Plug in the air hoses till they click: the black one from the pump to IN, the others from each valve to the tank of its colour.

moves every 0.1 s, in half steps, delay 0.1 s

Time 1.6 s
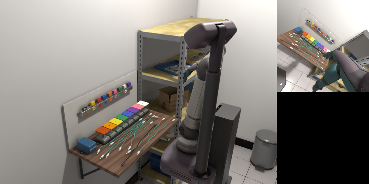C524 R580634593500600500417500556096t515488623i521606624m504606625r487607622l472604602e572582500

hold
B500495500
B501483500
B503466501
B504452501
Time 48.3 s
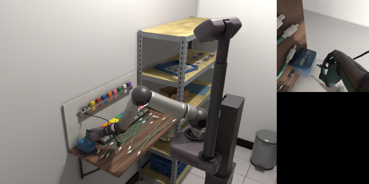C524 R419722579426540554439492421000t517537606i518558607m507545562r490543555l478542550e503628533

Rt502508496
hold
hold
R504504500496496503500
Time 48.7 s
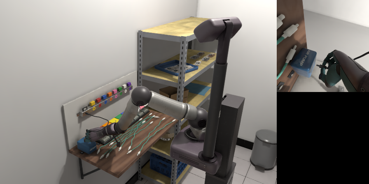C524 R419722579426540554439492421000t517537606i518558607m507545562r490544556l478542550e503629533

R509510500490492501500
R509512500490492501500
R508512502
R504510500
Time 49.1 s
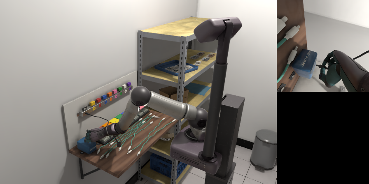C524 R419724578424542551441490420000t517537606i518558608m507545562r490544556l478542550e503629535

R503510499
R503510499
R502510501
R503510502
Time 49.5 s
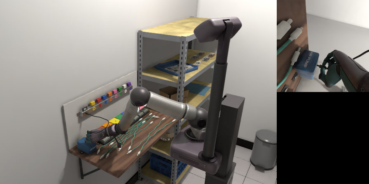C524 R420725578424542549442488420000t517537606i518558608m507545562r490544556l478542550e502631536

R502510501
R502508501
R503504499
hold
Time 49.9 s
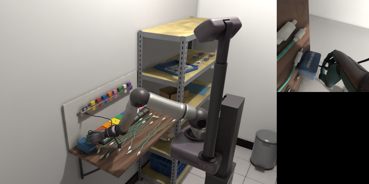C524 R420727578424542549442489420000t517537606i518558608m507545562r490544556l478542550e501632536

hold
hold
hold
R502502501
R502504501
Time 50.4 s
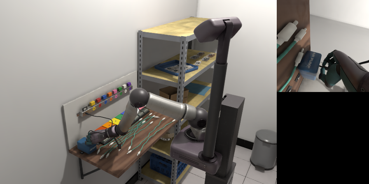C524 R420728578424542549442488420000t517537606i518558608m507545562r490544556l478542550e501633536

R502506501
Rt501509496i502491495
Rt502510495i502490494
Rt502512493i502488493
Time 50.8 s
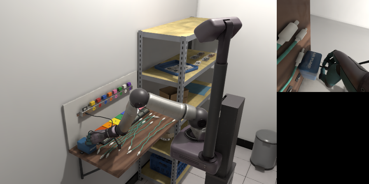C524 R420728578424542549442488420000t517537606i518558608m507545562r490544556l478542550e501633536

Rt503514492i503487492
Rt503515491i503486491
Rt503519488i504482488
R503506499503500504500t503520487i504481487
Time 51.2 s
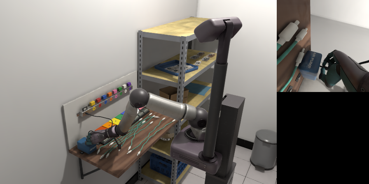C524 R420728578424542549442488420000t517537606i518558608m507545562r490544556l478542550e501633536

R503512499503502506500t503521487
R504516497
R505518498503500504500i504480486
R504512497501500503500
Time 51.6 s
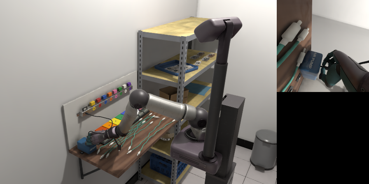C524 R420729579423540550442488420000t516538606i519558608m507545562r490544556l478542550e500635536

hold
hold
hold
R504502500t505520487
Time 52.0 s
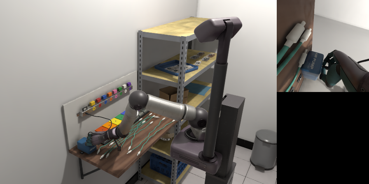C524 R420729578423539550442487420000t515538606i518559608m507545562r490544556l478542550e500636536

R504500500t504514491i503485490m500500503r500499502l501499502
R504498500t503503497i501496496m500499506r500498506l501499503
R504496500t502494501i499504499m500497509r500496507l501497506
R503486499506500497500t502492502i499505500m499499509r500498507l501498507
R503472499510500494500t501492502i499505500r500499505l500499506
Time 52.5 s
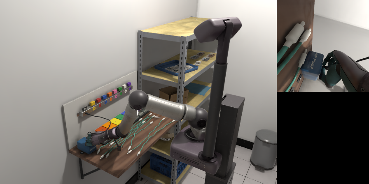C524 R420729578423539550442488420001t517535606i518560607m507542570r490540562l479540555e500635536

R500460500514500492500t501496500m500500502r500500502l500500505
R499456497515500490500t500500499i500501500m500501501r500500501
R500466500i500499500l500500502
hold
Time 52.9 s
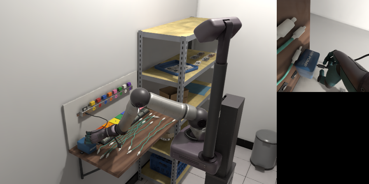C524 R419724578424539553441496419009t518530606i518564608m506543574r490540566l479539561e502631534

Ri500499500
hold
hold
Rl500500499
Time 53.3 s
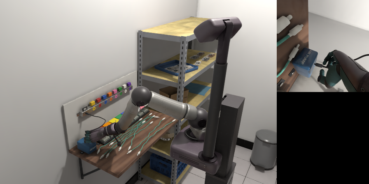C524 R419723578425539553441498419008t518531606i518564608m506544574r490540566l479539561e503629532

hold
R503496499l500500499
R504494497l500500499
hold
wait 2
